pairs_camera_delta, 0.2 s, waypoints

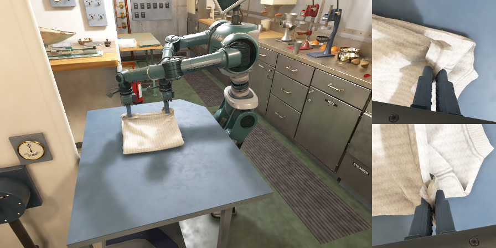R -107 -74 1265, 3 88 47, -28 -45 85, 6. L -305 -52 1227, 2 87 48, -29 -46 84, 7. Base. Camera 1490, 0 -85 -52

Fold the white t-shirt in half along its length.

R: position x=-4 y=+10 z=+24 rotation rx=-0.5 ry=+0.0 rz=+0.0 grip=+1 | L: position x=-4 y=+10 z=+24 rotation rx=-1.0 ry=+0.0 rz=+0.0 grip=-1 | base forward=+0 left=+0 turn_left=+0.0
